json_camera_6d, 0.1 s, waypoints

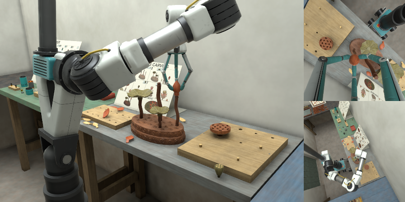R 105 -58 1164, 3 95 30, -83 -14 54, 30, tips 0 -22 198, 19 11 198, -18 10 198. Base. Camera 543, -4 -95 -31
{"arm": {"position": [0.105, -0.058, 1.164], "rotation": [-0.554, 0.265, -0.789, -0.832, -0.137, 0.537], "gripper": 0.030, "thumb": [0.000, -0.022, 0.198], "index": [0.019, 0.011, 0.198], "middle": [-0.018, 0.010, 0.198]}, "base": [0.000, 0.000, 0.000]}

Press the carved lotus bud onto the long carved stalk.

{"arm": {"position": [0.105, -0.048, 1.167], "rotation": [-0.553, 0.264, -0.790, -0.832, -0.137, 0.537], "gripper": 0.015, "thumb": [0.000, -0.007, 0.194], "index": [-0.002, -0.003, 0.190], "middle": [0.002, -0.003, 0.190]}, "base": [0.000, 0.000, 0.000]}
